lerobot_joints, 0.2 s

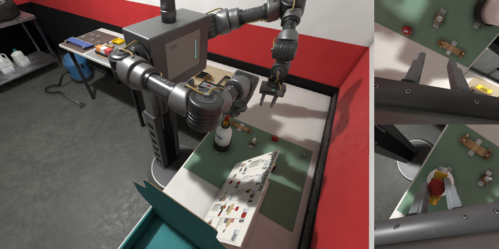R joints 89 3 -96 101 -66 15 46, 374 56 257, -33 25 -91, 59 81 0, 28. L joints 112 31 -126 114 -60 8 -78, 486 246 273, 0 -1 -100, -92 -40 0, 42. Torso joints 921. Base. Camera 681 -568 907, -47 49 -73, 74 68 -1
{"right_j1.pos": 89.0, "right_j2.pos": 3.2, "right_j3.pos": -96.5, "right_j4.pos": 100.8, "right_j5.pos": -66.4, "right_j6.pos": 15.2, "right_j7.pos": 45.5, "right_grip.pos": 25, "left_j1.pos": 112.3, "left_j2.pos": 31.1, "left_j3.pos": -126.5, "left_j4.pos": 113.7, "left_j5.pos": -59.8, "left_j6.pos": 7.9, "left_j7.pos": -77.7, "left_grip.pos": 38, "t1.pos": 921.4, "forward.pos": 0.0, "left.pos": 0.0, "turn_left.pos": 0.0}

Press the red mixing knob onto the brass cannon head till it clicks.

{"right_j1.pos": 88.1, "right_j2.pos": 3.1, "right_j3.pos": -97.4, "right_j4.pos": 99.9, "right_j5.pos": -66.0, "right_j6.pos": 14.4, "right_j7.pos": 44.5, "right_grip.pos": 0, "left_j1.pos": 112.2, "left_j2.pos": 31.0, "left_j3.pos": -126.6, "left_j4.pos": 113.1, "left_j5.pos": -59.8, "left_j6.pos": 8.2, "left_j7.pos": -78.2, "left_grip.pos": 38, "t1.pos": 920.8, "forward.pos": 0.0, "left.pos": 0.0, "turn_left.pos": 0.0}
